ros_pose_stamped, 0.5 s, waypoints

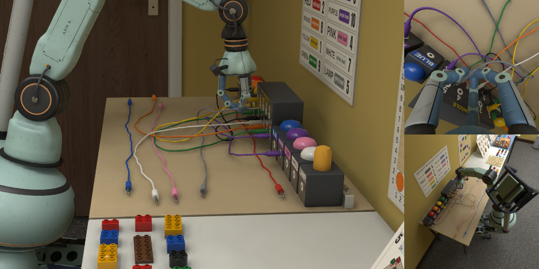R 439 -227 849, 7 -2 -100, 9 100 -2, 7, tips 0 -14 146, 7 9 143, -4 8 142. Base. Camera -372 -1710 1292, 41 86 -29, 90 -43 1
pose: {position: {x: 0.4392, y: -0.2270, z: 0.8493}, orientation: {x: 0.045, y: 0.998, z: -0.011, w: 0.035}}
gripper: {position: 0.0070}
thumb: {thumb_x: 0.0000, thumb_y: -0.0136, thumb_z: 0.1456}
index: {index_x: 0.0074, index_y: 0.0090, index_z: 0.1434}
middle: {middle_x: -0.0045, middle_y: 0.0080, middle_z: 0.1420}
base: {forward: 0.0000, left: 0.0000, turn_left: 0.000}

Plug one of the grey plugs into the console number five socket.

pose: {position: {x: 0.4458, y: -0.2411, z: 0.8380}, orientation: {x: 0.055, y: 0.998, z: -0.015, w: 0.035}}
gripper: {position: 0.0057}
thumb: {thumb_x: 0.0000, thumb_y: 0.0074, thumb_z: 0.1336}
index: {index_x: -0.0106, index_y: -0.0069, index_z: 0.1284}
middle: {middle_x: 0.0105, middle_y: -0.0060, middle_z: 0.1290}
